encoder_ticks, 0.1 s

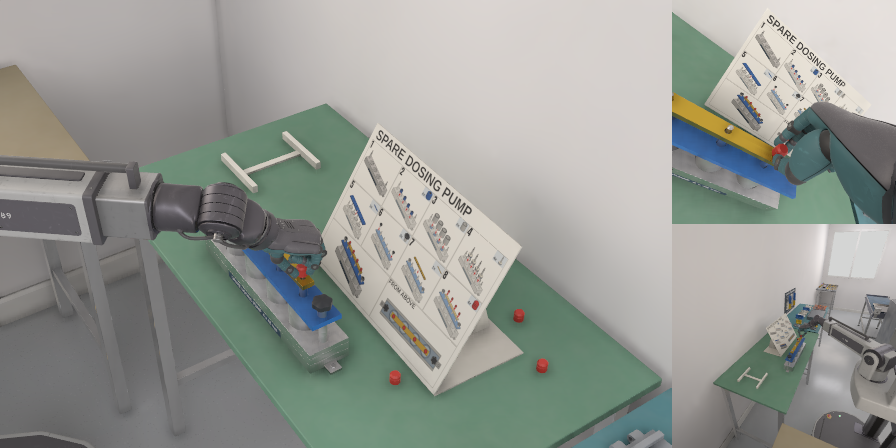R joints 37 91 60 30 -57 -43, 612 -311 166, 12 4 -99, 99 -5 12, 9, tips 14 36 121, 24 60 122, 6 59 123, -8 29 64, -17 31 56. Torso joints 695. Base. Camera 87 -1389 1220, 38 68 -63, 87 -49 -1
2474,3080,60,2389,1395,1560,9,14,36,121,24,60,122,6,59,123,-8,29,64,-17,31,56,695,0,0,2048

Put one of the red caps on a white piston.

2473,3075,59,2390,1399,1557,0,17,60,110,21,44,117,5,46,117,-9,29,63,-16,31,57,695,0,0,2048
